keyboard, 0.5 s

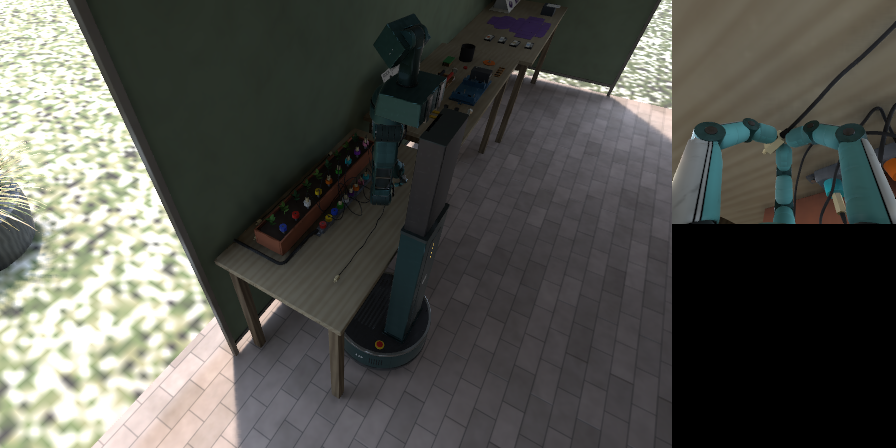R 265 1294 1467, 2 99 10, -99 0 15, 12, tips 0 -18 137, 10 6 135, -12 7 136. Base. Camera 2154, -1 73 68, 100 1 0

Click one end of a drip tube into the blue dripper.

> x12 thumb 0 2 -2 index -2 -2 -2 middle 3 -2 -2
